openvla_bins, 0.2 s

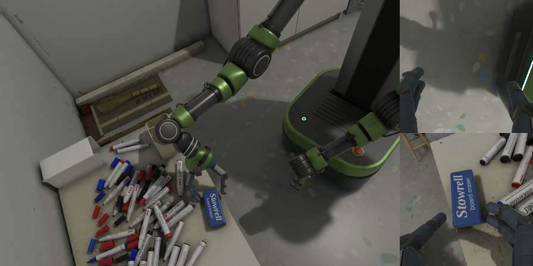R 30 184 911, 26 92 31, -96 25 9, 63, tips 0 -41 146, 12 39 147, -12 39 147. L 453 187 1279, 15 51 85, 69 -67 27, 126, tips 0 75 145, 12 -74 147, -12 -74 147. Camera 1478, -15 -51 -85

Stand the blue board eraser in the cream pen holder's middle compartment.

129 130 130 128 128 128 110 128 131 128 128 126 128 128 126 128 128 128 128 128 128 128 255 128 128 128 128 128 128 128 128 128
